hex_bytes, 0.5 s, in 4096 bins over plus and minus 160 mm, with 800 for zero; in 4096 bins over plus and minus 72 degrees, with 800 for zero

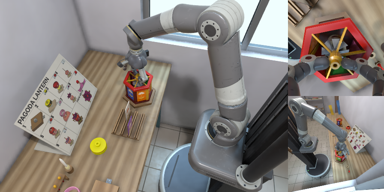R -52 815 750, 0 100 0, -50 0 87, 20, tips 0 -24 157, 30 97 175, 0 19 159, -30 95 176. Base. Camera 970, -2 79 61, 100 2 0

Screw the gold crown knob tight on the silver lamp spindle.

7EB7EE7F97FE7FDE38F6F8008008008007E6800800800800800800800800800800
